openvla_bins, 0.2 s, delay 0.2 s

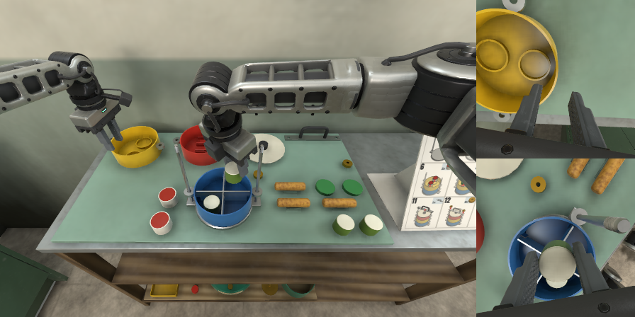R -5 16 480, 15 58 80, 70 51 -50, 40. L -355 -49 595, 0 69 72, -17 71 -68, 32. Base. Head 0 46. Camera 518, 0 -69 -72

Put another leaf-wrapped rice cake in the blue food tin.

128 127 129 128 128 128 85 128 128 128 128 128 128 74 128 128 128 128 128
